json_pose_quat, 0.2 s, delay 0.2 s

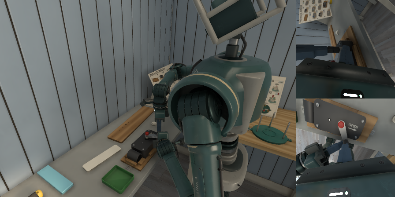R 291 -11 981, -1 1 -100, 50 -86 -2, 0. L 273 -1 922, 50 -73 -47, -26 39 -88, 0. Base. Camera -48 632 1494, 48 -76 -43, -84 -54 1
{"right": {"position": [0.291, -0.011, 0.981], "rotation": [0.007, -0.966, -0.260, 0.005], "gripper": 0.000}, "left": {"position": [0.273, -0.001, 0.922], "rotation": [0.153, -0.254, 0.818, -0.493], "gripper": 0.000}, "base": [0.000, 0.000, 0.000]}

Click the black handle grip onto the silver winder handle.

{"right": {"position": [0.292, -0.012, 0.974], "rotation": [0.003, -0.966, -0.258, 0.006]}, "left": {"position": [0.274, -0.002, 0.930], "rotation": [0.159, -0.249, 0.810, -0.507]}}
